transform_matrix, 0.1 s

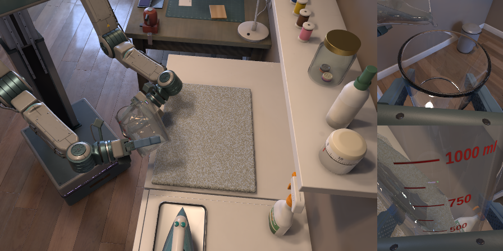R 775 87 165, 39 92 -3, 50 -18 85, 107. L 625 83 77, 3 -90 -44, -100 -4 0, 74. Camera 1216 -183 929, -44 41 -80, 65 76 3
right matrix: -0.778 0.497 0.385 0.775 0.339 -0.184 0.923 0.087 0.530 0.848 -0.025 0.165; gripper: 0.107
left matrix: 0.013 -0.999 0.033 0.625 -0.437 -0.035 -0.899 0.083 0.899 -0.003 -0.437 0.077; gripper: 0.074

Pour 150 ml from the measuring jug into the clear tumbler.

right matrix: -0.803 0.454 0.386 0.774 0.341 -0.181 0.922 0.087 0.489 0.872 -0.009 0.173; gripper: 0.097
left matrix: 0.012 -0.999 0.033 0.625 -0.437 -0.035 -0.899 0.083 0.899 -0.003 -0.437 0.077; gripper: 0.064
